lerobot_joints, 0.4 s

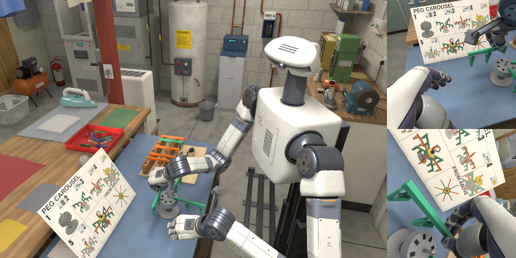R joints 23 3 -37 104 -30 -114 33, 503 -142 183, -16 -39 -91, 93 -36 -1, 5, tips 15 37 124, 24 57 125, 7 57 125, -10 42 56, -22 42 51. L joints 10 41 -19 127 58 -69 30, 428 122 228, -18 -47 -87, -93 36 1, 96, tips 15 12 123, 21 -106 124, 4 -106 125, -13 -107 122, -28 -104 102. Torso joints 878. Base. Camera 559 777 1016, -18 -84 -51, -98 21 1
{"right_j1.pos": 23.4, "right_j2.pos": 3.3, "right_j3.pos": -36.6, "right_j4.pos": 104.4, "right_j5.pos": -29.5, "right_j6.pos": -114.3, "right_j7.pos": 32.8, "right_grip.pos": 6, "right_thumb_x.pos": 15.1, "right_thumb_y.pos": 36.6, "right_thumb_z.pos": 124.3, "right_index_x.pos": 23.8, "right_index_y.pos": 57.1, "right_index_z.pos": 125.2, "right_middle_x.pos": 6.7, "right_middle_y.pos": 56.8, "right_middle_z.pos": 125.4, "right_ring_x.pos": -10.4, "right_ring_y.pos": 42.1, "right_ring_z.pos": 56.0, "right_little_x.pos": -21.9, "right_little_y.pos": 41.5, "right_little_z.pos": 50.8, "left_j1.pos": 9.9, "left_j2.pos": 41.2, "left_j3.pos": -19.2, "left_j4.pos": 126.6, "left_j5.pos": 58.1, "left_j6.pos": -68.9, "left_j7.pos": 29.8, "left_grip.pos": 100, "left_thumb_x.pos": 15.0, "left_thumb_y.pos": 12.0, "left_thumb_z.pos": 123.1, "left_index_x.pos": 21.1, "left_index_y.pos": -105.7, "left_index_z.pos": 124.2, "left_middle_x.pos": 4.0, "left_middle_y.pos": -106.2, "left_middle_z.pos": 125.3, "left_ring_x.pos": -12.6, "left_ring_y.pos": -106.9, "left_ring_z.pos": 121.5, "left_little_x.pos": -28.2, "left_little_y.pos": -104.4, "left_little_z.pos": 102.2, "t1.pos": 877.5, "forward.pos": 0.0, "left.pos": 0.0, "turn_left.pos": 0.0}

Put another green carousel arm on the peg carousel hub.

{"right_j1.pos": 21.7, "right_j2.pos": -1.6, "right_j3.pos": -37.8, "right_j4.pos": 92.3, "right_j5.pos": -35.9, "right_j6.pos": -111.5, "right_j7.pos": 42.0, "right_grip.pos": 0, "right_thumb_x.pos": 16.0, "right_thumb_y.pos": 49.0, "right_thumb_z.pos": 119.9, "right_index_x.pos": 22.3, "right_index_y.pos": 50.2, "right_index_z.pos": 122.7, "right_middle_x.pos": 6.1, "right_middle_y.pos": 49.9, "right_middle_z.pos": 122.5, "right_ring_x.pos": -10.6, "right_ring_y.pos": 42.3, "right_ring_z.pos": 55.7, "right_little_x.pos": -21.5, "right_little_y.pos": 41.5, "right_little_z.pos": 50.8, "left_j1.pos": 9.7, "left_j2.pos": 41.3, "left_j3.pos": -19.1, "left_j4.pos": 126.6, "left_j5.pos": 58.2, "left_j6.pos": -68.8, "left_j7.pos": 29.7, "left_grip.pos": 100, "left_thumb_x.pos": 15.0, "left_thumb_y.pos": 12.0, "left_thumb_z.pos": 123.1, "left_index_x.pos": 21.1, "left_index_y.pos": -105.6, "left_index_z.pos": 124.2, "left_middle_x.pos": 4.0, "left_middle_y.pos": -106.2, "left_middle_z.pos": 125.3, "left_ring_x.pos": -12.6, "left_ring_y.pos": -106.9, "left_ring_z.pos": 121.5, "left_little_x.pos": -28.2, "left_little_y.pos": -104.4, "left_little_z.pos": 102.2, "t1.pos": 877.7, "forward.pos": 0.0, "left.pos": 0.0, "turn_left.pos": 0.0}
